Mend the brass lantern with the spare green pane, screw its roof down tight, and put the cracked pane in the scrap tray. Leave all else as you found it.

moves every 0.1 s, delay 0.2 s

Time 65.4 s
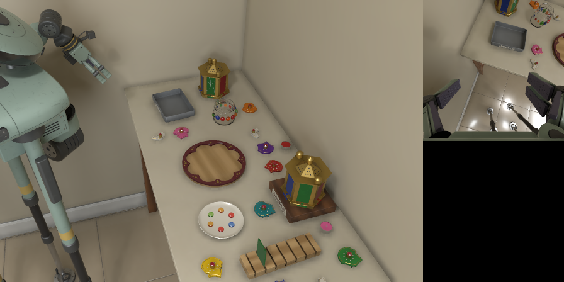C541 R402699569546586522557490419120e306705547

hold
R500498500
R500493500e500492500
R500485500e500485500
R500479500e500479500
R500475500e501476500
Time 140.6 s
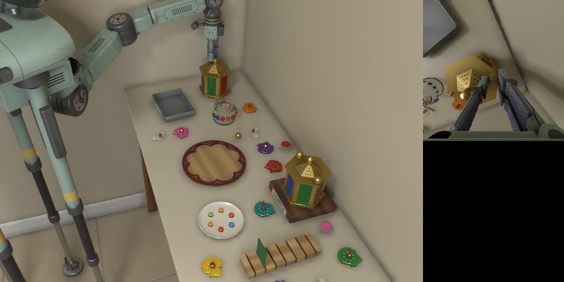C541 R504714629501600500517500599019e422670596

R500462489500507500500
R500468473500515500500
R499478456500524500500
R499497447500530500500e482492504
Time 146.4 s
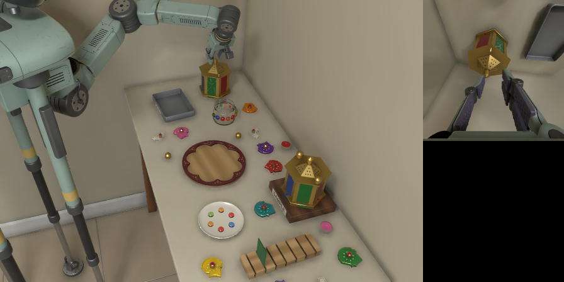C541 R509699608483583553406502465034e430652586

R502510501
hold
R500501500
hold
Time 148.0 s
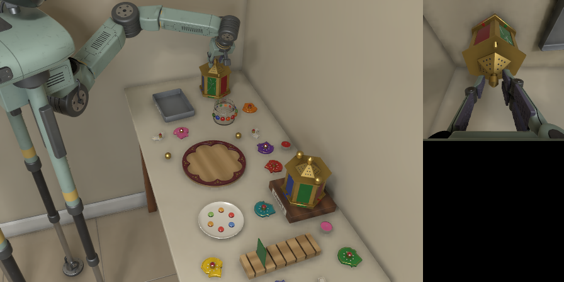C541 R508711615483582554405500470034e429658590

R500500500
hold
hold
hold
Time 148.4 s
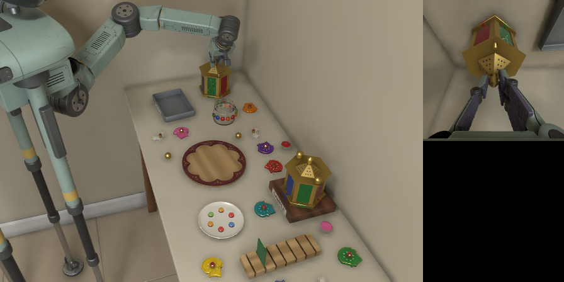C541 R508711615483582554405500470018e429658590

hold
hold
hold
hold
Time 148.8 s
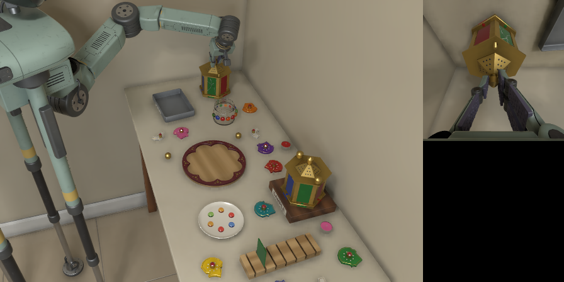C541 R508711615483582554405500470018e429658590

R500493500
R500487500
R500484500
R500485500
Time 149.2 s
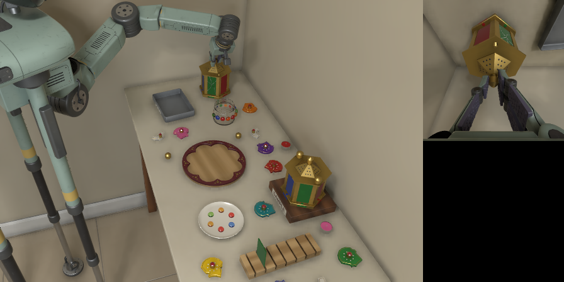C541 R508709615483582554405500470017e428657589

R500490500
hold
hold
R500493499
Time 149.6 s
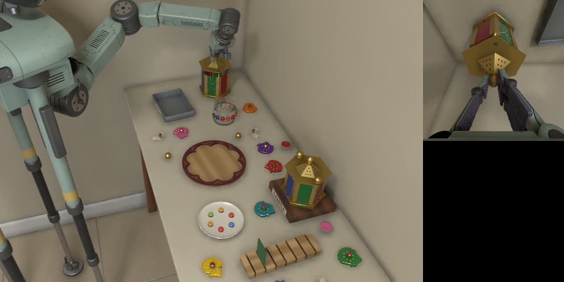C541 R508704615483582554405500470017e428655588

R498486495500501500500
R492484481498505500500
R485489466496509501500e480492505
R479497453495512501500
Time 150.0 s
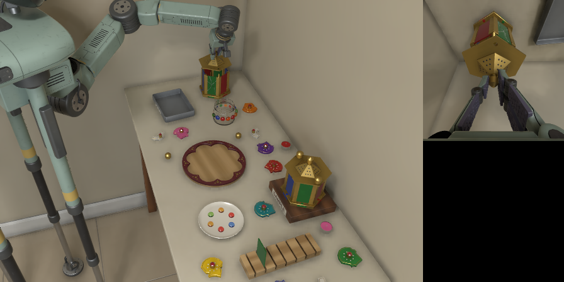C541 R507700611485583554404500473017e426652588

R475505444494515501500
R473509440494516501500
R473510440494516501500
R474510440495516501500
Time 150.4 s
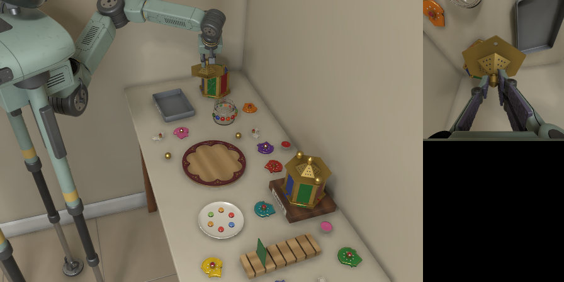C541 R497701589496586550400498495017e415650592

R475510441495516501500e493504505
R476511438495517501500
R477511438496518500500
R480511439497518500500
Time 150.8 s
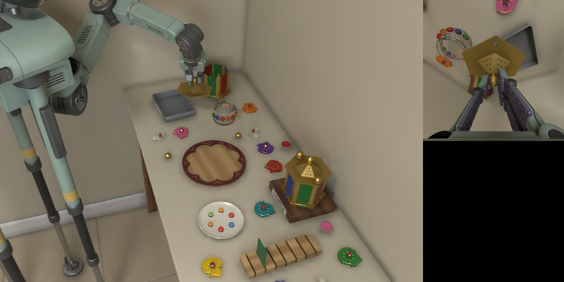C541 R486705563507589544402498520017e412650593

R482511436497518499500
R485511435497519499500
R486511435498520499500
R490511434499520498500
